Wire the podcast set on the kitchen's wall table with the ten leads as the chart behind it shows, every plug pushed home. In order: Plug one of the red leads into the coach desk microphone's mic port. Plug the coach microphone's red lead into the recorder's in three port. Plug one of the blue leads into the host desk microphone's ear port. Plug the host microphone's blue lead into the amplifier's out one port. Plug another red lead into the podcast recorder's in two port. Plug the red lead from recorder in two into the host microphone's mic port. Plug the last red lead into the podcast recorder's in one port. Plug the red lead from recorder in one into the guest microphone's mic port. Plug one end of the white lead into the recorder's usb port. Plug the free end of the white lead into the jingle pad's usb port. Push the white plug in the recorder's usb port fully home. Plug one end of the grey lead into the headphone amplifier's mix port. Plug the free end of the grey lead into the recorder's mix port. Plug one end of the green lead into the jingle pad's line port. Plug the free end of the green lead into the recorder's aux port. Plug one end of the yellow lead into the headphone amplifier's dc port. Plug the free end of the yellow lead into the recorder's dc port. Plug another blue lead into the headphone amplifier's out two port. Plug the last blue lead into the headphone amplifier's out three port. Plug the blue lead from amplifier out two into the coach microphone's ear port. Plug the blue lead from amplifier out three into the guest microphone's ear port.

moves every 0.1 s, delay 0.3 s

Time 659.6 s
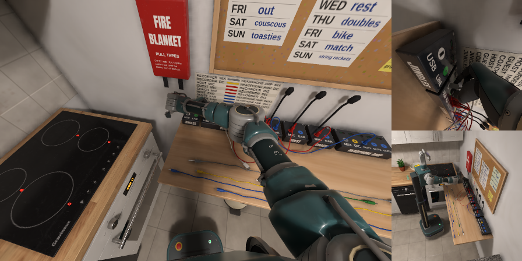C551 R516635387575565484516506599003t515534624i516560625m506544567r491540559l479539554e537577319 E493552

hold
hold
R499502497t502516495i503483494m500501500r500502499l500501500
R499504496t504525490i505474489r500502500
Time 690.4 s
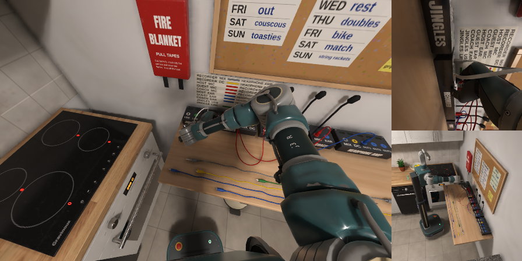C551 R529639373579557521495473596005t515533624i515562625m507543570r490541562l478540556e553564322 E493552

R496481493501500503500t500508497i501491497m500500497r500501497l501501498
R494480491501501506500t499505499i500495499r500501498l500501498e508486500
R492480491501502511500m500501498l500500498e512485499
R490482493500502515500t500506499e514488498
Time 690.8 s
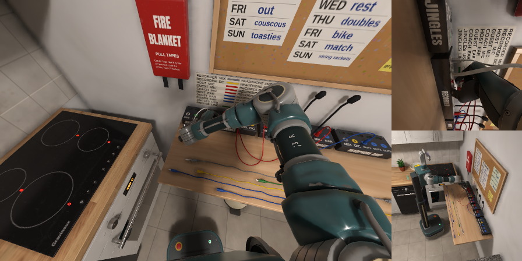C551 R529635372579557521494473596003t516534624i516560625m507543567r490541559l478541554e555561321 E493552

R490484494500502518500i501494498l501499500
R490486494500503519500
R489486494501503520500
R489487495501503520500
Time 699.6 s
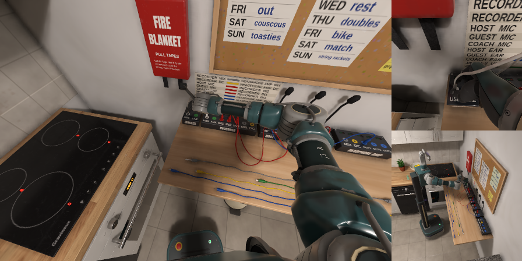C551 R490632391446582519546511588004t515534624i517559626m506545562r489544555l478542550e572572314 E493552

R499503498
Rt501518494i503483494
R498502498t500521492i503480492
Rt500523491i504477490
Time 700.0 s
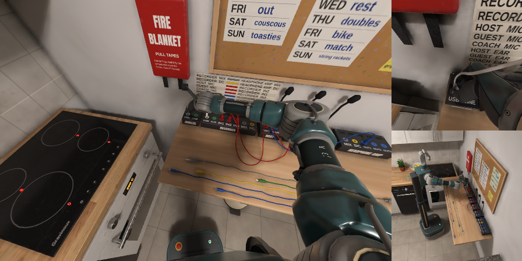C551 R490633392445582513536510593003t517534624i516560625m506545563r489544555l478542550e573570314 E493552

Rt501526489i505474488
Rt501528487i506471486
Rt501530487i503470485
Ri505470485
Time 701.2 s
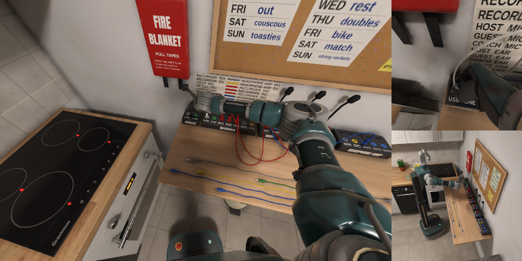C551 R490633392444582513536510593002t518535624i516560625m506545563r489544555l478542550e572571315 E493552

R499510496
R499513495t498529487
R499517494
R499519494499500499500t499529487
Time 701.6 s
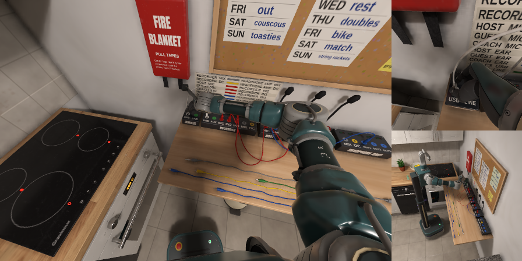C551 R490634392444582513536510593002t519536624i516560625m506545563r489544555l478542550e572571315 E493552

R499515495
R500507496
R501503497
R501499499
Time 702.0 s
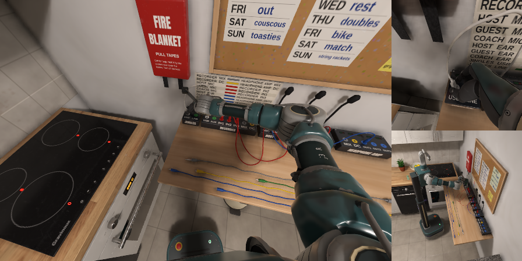C551 R490637392444582513536510593002t519536624i516560625m506545563r489544555l478542550e572573314 E493552

R501498499
hold
hold
Rt500526489i505473488
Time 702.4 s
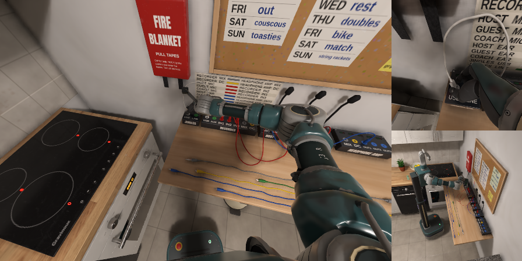C551 R490636392444582513536510593002t519536624i516560625m506545563r489544555l478542550e572573314 E493552

Rt499518493i503481492m500500499
Rt498513495i502486495
hold
Rt499517494i503482494
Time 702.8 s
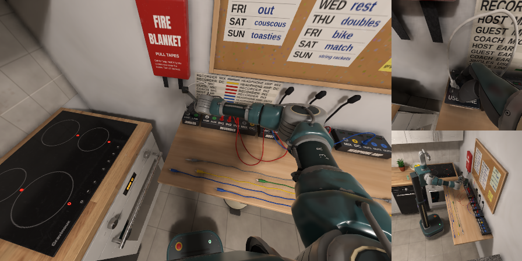C551 R490636392445582513536510593002t519535624i516560625m506545563r489544555l478542550e572573314 E493552

Rt499521493i503480492m500500501
Rt500523491i504477490
Rt500526489i505474488
R500500499501499500500i504475489
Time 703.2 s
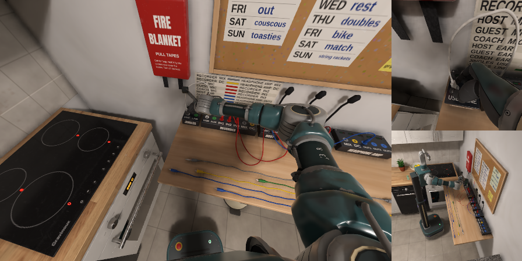C551 R490636392445582513536510593003t519535624i516560626m506545562r489544555l478542550e572573314 E493552

R499499499503497499500t500518493i498481492m500500499
R499500498504496499500t502516494i501483493
R500501498504496499500t502518493i502482493
R500501498505496499500t502519493i503481493e502500499
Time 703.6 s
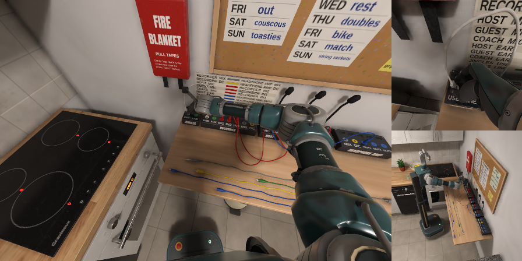C551 R490636392444582513535509593003t517535624i517560626m506545563r489544555l478542550e573573314 E493552

R500501498506495499500m500500501
R500501498506495499500
R501501498506495499500t499518494i503482493
R501500498504496499500
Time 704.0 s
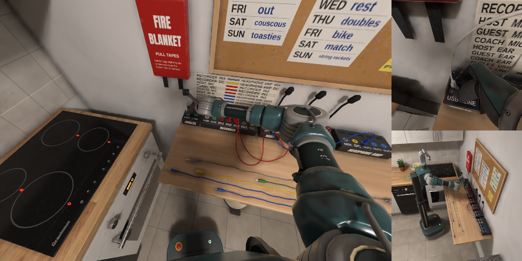C551 R490636392445582515531504595003t519535624i516560625m507545562r489544555l478542550e574573313 E493552

hold
R500501499501500500500
hold
Rt497516494
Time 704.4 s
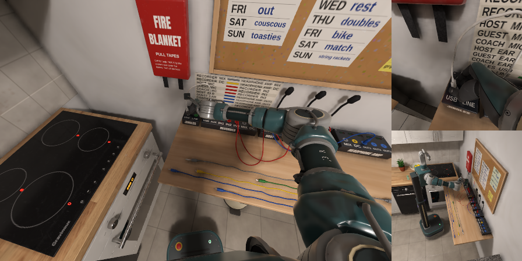C551 R491637392445582517524496597002t521536624i515560626m507545563r489544555l478542550e575574312 E493552

hold
hold
R500500499501499500500
R500499499502497500500
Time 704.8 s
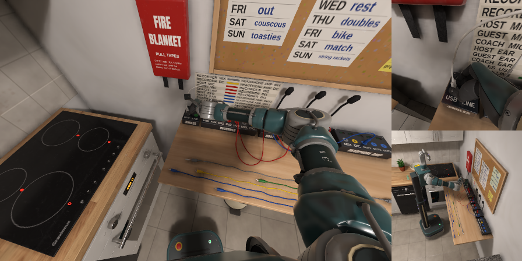C551 R491637392444581518524495597002t521535624i515560625m507545563r489544555l478542550e576575312 E493552

R500499499503496499500
R500499499504495499500
R501500499504495499500
R501500499504495499500
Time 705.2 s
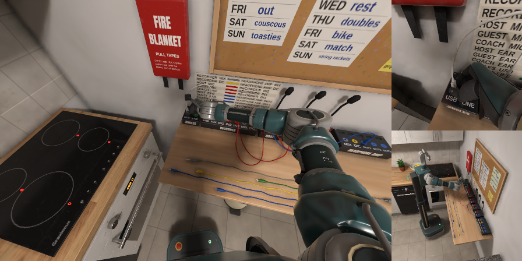C551 R491636392444581518522494597003t521535624i516560625m507545563r489544555l478542550e576575312 E493552

R502500500504495499500
R502500500503496499500
R501500500502498500500
Rt496517494i503483494
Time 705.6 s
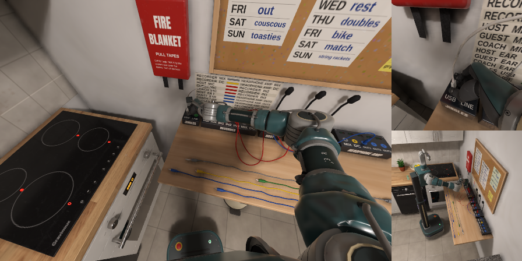C551 R491636392444581518515488598003t521535624i516560625m507545563r489544555l478542550e577575311 E493552

hold
hold
hold
hold
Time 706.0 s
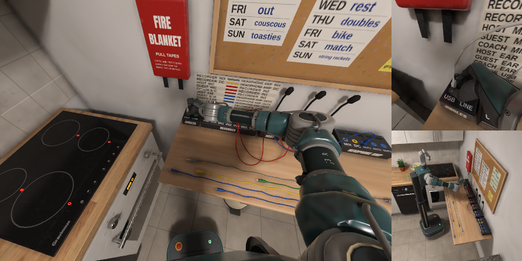C551 R491636392443580518512486598003t520535624i516560625m507545563r489544555l478542550e578576311 E493552

R501501499
R501502499t496523490i504476490
Rt497524489i505475489
R500503500t497525490
hold
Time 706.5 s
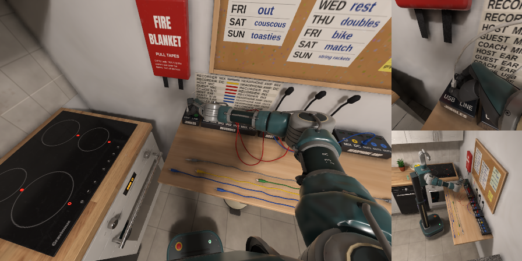C551 R491637392443580518512486598003t520535624i516560626m507545563r489544555l478542550e578576311 E493552

hold
hold
hold
hold
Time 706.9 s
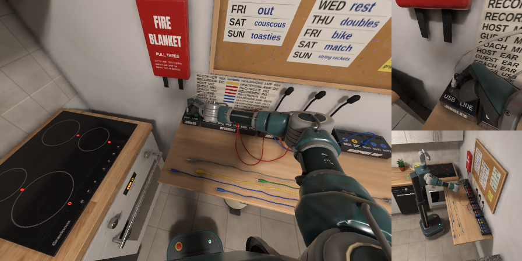C551 R491637392443580518512486598002t520535624i515560625m507545563r489544555l478542550e578576311 E493552

hold
R501501499
R501500499
hold
R501500500
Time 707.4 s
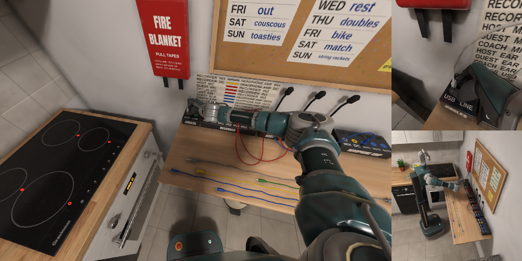C551 R491637392443580518512486598002t520535624i516560625m507545563r489544555l478542550e578576311 E493552

hold
hold
R501500499
hold
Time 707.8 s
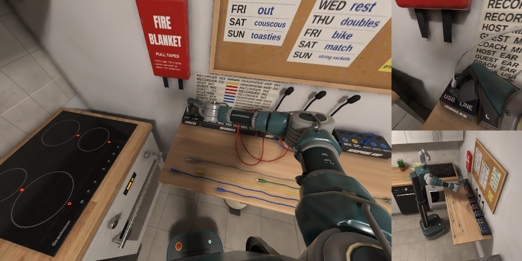C551 R491637392443580518512486598002t520535624i516560625m507545563r489544555l478542550e578576311 E493552

hold
hold
Rt496525489i505475489
Rt497528487i506472487
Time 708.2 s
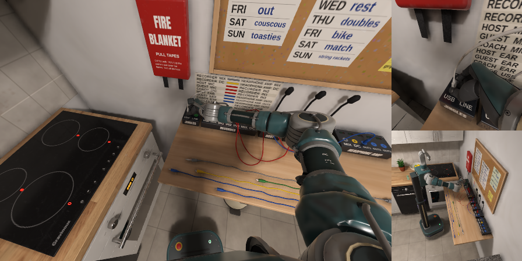C551 R491637392443580518512486598002t520535624i515560625m507545563r489544555l478542550e578576310 E493552

R501501499t497529486i506471486
R501502499t497530486i506470486
R501504499t497529486i506470485
R501505499
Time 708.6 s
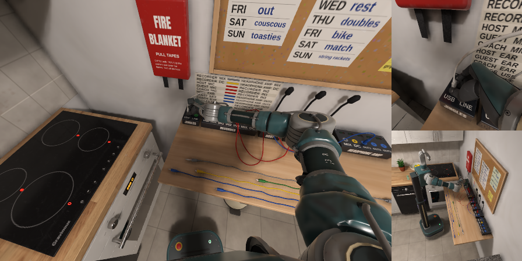C551 R491637392443580518512486598002t520536624i516560625m507545563r489544555l478542550e578576310 E493552

R501506499
R501507500
hold
hold
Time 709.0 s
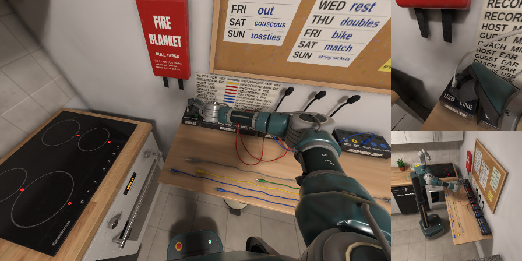C551 R491637392443580518512486598001t520536624i516560626m507545563r489544555l478542550e578577311 E493552

hold
hold
hold
R501505499
